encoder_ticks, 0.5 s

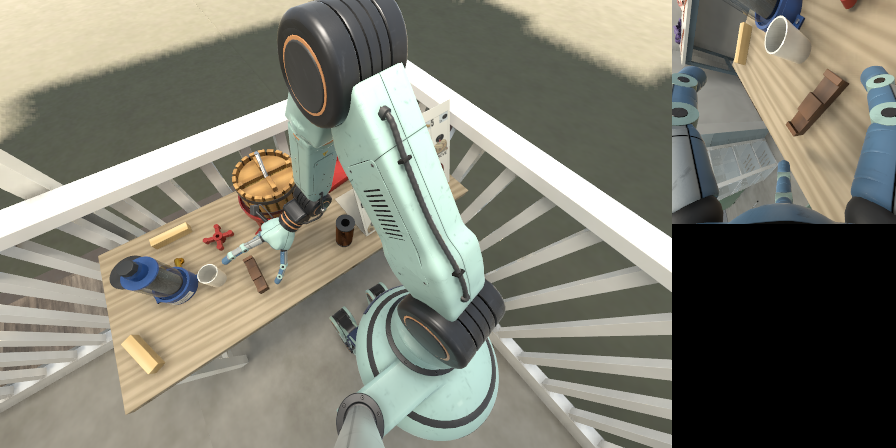R joints -8 32 130 91 53 11, 325 258 106, -1 82 -57, 0 -57 -82, 142, tips 0 -88 143, 76 44 144, -76 44 143. Torso joints 246. Base. Camera 28 175 714, 39 -25 -89, -54 -84 0
1957,2412,3530,3081,2653,2174,142,0,-88,143,76,44,144,-76,44,143,246,0,0,2048

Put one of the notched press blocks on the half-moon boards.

1919,2457,3514,3139,2644,2136,142,0,-88,143,76,44,144,-77,44,144,246,0,0,2048
